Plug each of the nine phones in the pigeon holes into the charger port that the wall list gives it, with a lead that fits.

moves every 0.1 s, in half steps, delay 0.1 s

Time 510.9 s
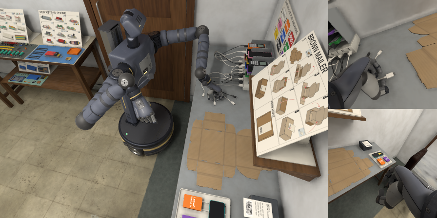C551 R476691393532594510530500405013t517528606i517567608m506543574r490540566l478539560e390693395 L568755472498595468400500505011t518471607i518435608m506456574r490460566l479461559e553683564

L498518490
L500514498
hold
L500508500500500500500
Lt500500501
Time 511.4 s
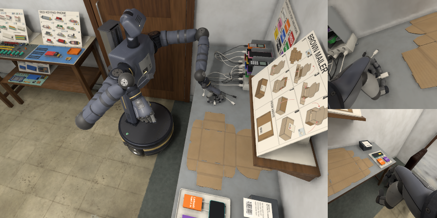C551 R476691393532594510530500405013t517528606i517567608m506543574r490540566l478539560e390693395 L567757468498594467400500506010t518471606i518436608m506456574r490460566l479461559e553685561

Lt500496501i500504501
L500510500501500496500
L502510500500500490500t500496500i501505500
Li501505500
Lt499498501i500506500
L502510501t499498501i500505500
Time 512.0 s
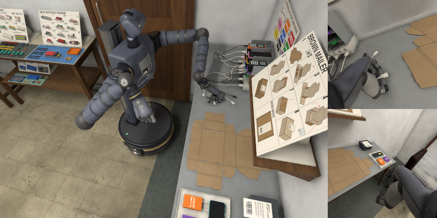C551 R476691393532594510530500405013t517528606i517567608m506543574r490540566l478539560e389693395 L567757468503594467400505506004t518467605i519441608m506456574r490460566l479461559e553685561

Lt500499500i501503498r500500499
Lt500491495i502509493m500500497r500500497l500500498
L500510502498500500500t501484491i503515488
L502510501486500501500t501483491i503517488m500500497r500500497l501500497
L502512501474500502500t501482491i504519488m500500497r500500497
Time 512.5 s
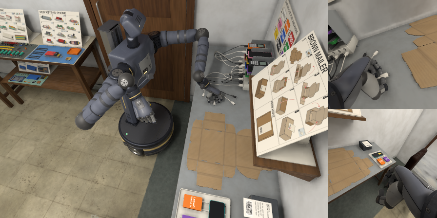C551 R476691393532594510530500405013t517528606i517567608m506543574r490540566l478539560e389693395 L567757468503594465400505506002t519466605i519442608m506456571r490460564l479461558e553686561

L503512503467502502500m500500497r500500497l501500498
L502514501467502502500m500500497r500500497l500500498
L500514502474500502500i504519487m500500497r500500497l500500498
L500512500484500502500e501520522
L500500500499500502500t501481490i504520487m500500497r500499497l500499498e500490500
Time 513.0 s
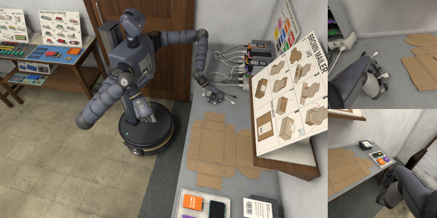C551 R476691393532594510530500405013t517528606i517567608m506543574r490540566l478539560e390693395 L568757468501581442400505506001t519466605i518442608m506456567r490460559l479461554e554693572

Re500500500 L500484500509500504500
L500470498515500505500
L500462500517500504500t501484491i503517489m500499498r500499499l500499498
L500462500517500504500t501488493i502514491
L500470500515500503500t501489494i502513492m500499498r499499499
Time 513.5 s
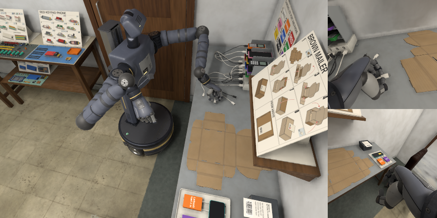C551 R476691393532594510530500405013t517528606i517567608m506543574r490540566l478539560e390693395 L568751468498587451400502506002t518466606i519443609m506456563r491459557l479459551e553686570

L500482500509500502500t500491495i501511493r499499499l500499499
Lr499499499l500499500
Lt501491495r500498499
hold
L500498502500498500500
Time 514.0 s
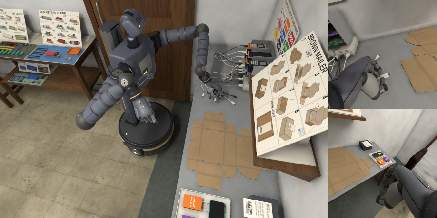C551 R476691393532594510530500405013t517528606i517567608m506543574r490540566l478539560e390693395 L567748468497590456400500506002t518466606i518443609m506455562r490457556l478458551e553682568

L502482518502488500500
L505462538502478500500
L507446554500470500500t501489495m500500501
L507438564500466500500
L510438568502464501500t501487493i503513491e487456532
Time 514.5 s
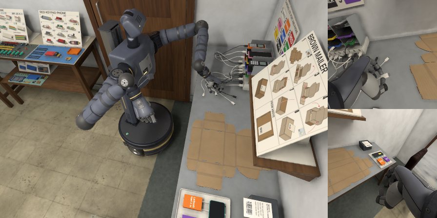C551 R476691393532594510530500405013t517528606i517567608m506543574r490540566l478539560e390693395 L569739477505590456401500488002t518466606i518443609m506455562r490457555l478458551e552677572

L511440565502462501500t501485492i503515490
L516448566502462501500t502483491i504517489
L520458567502462501500t502482489i504518487
L526468568502462501500t503480488i504520485
L531476569502462500500
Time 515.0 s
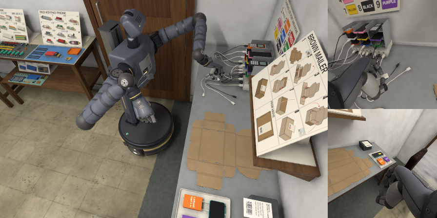C551 R476691393532594510530500405013t517528606i517567608m506543574r490540566l478539560e390694395 L574725495519590462411499455002t517466606i518443609m506455563r490457555l478458551e549669580

L535482568502462500500
L535486568502462501500
L535486568502462501500t502482489i504518487
L537486569502462501500t502486492i503515490m500500499
L542488566502462500500t501490495i502511493l500500499e493492516
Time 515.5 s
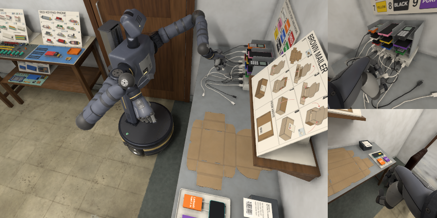C551 R476691393532594510530500405013t517528606i517567608m506543574r490540566l478539560e390694395 L584721514530591472432500427002t517466606i518443609m506455563r490457555l478458551e547668588

L546492563504464499500t501491495
L553496559506464499500
L562500555508462498500l500500501
L572506551510464498500t501489495
L576510544512466497500
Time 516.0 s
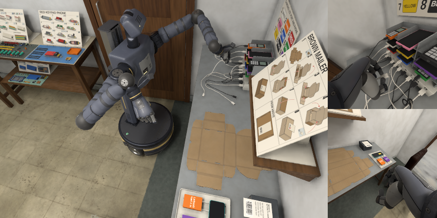C551 R476691393532594510530500405013t517528606i517567608m506543574r490540566l478539560e390693395 L599719531538592488461504408002t517466606i518443609m506455562r490457555l478458550e547667590

L580512533510472498500t502487493i503513491m500500501
L578514518508480498500t502485492i504515490
L567514505506488499500t502484491i504517489
L552512496t502482489i504518487
L530506495t503480487i505520485
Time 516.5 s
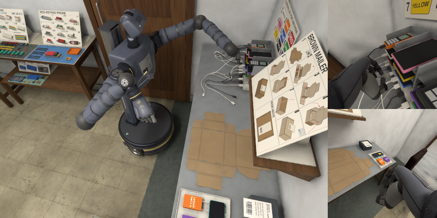C551 R476691393532594510530500405013t517528606i517567608m506543574r490540566l478539560e390693395 L618723537540592502480511403002t518466606i518443609m506455563r490457555l477458551e550672579

L510502498
Lt502482489i504518487
Lt501486492i503515490m500500499l501500499
L502500500t500491495i502511493
L508500500500500502500
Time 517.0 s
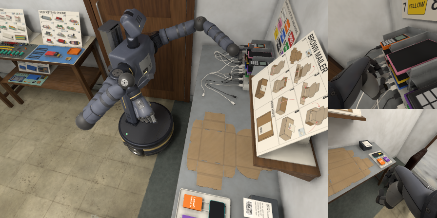C551 R476691393532594510530500405013t517528606i517567608m506543574r490540566l478539560e390693395 L621724537540592502480511403002t518466606i519443609m506455562r490457555l478458550e551673576

L512502499499500506500
L512502499l500500501
L510502498
L506500499
Lt501489495m500500501
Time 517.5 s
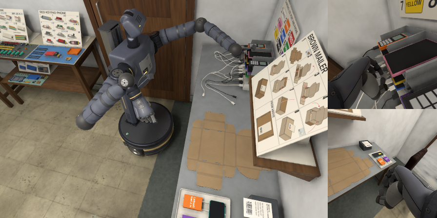C551 R476691393532594510530500405013t517528606i517567608m506543574r490540566l478539560e390693395 L623724537537593502479510403002t518466606i518443609m506455562r490457555l478458551e551674573

L506500499t501487493i503513491
L507500496t502485492i504515490
Lt503484491i504517489
L505500497t503482490i504519487
Lt504480488i505520485
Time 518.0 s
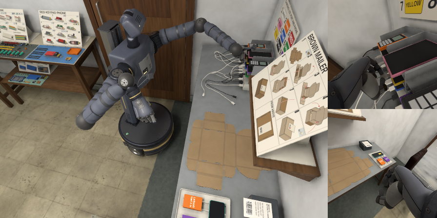C551 R476691393532594510530500405013t517528606i517567608m506543574r490540566l478539560e390693395 L624724537537593502480510403002t516466606i518443609m506455563r490457555l478458551e551674573

hold
L505502497
hold
hold
L503500497
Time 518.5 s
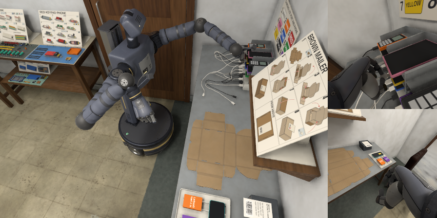C551 R476691393532594510530500405013t517528606i517567608m506543574r490540566l478539560e390693395 L624724537538593502479510403002t516466606i518443609m506455563r490457555l478458551e551674573

L500500498
L498500500
L496500501
Lt503482489i504519487
Lt503486492i503515490m500500499
